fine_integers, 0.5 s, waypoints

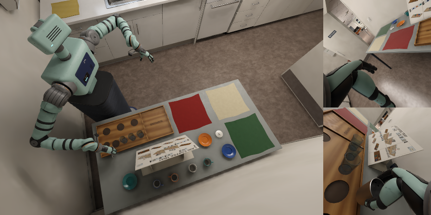R 274 -447 946, 0 0 -100, 99 -11 0, 44, tips 13 10 104, 18 67 105, 3 67 105. L 396 287 1103, 0 0 -100, -100 0 0, 81, tips 13 10 103, 18 -89 104, 3 -89 105. Base. Camera 681 -514 2066, -8 39 -92, 98 17 -2
27448,-44680,94646,23362,20945,9,4447,1269,957,10448,1758,6673,10527,307,6655,10549,39565,28679,110326,22207,-22208,-25,8060,1273,1032,10332,1781,-8901,10427,342,-8950,10526,0,0,0

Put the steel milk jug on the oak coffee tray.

20484,-42218,93796,26200,17298,-63,2986,1368,2721,10168,1708,5526,10420,340,6037,10433,39589,28658,110306,22212,-22212,-16,8060,1273,1032,10332,1782,-8901,10427,342,-8950,10526,-6,-6,1
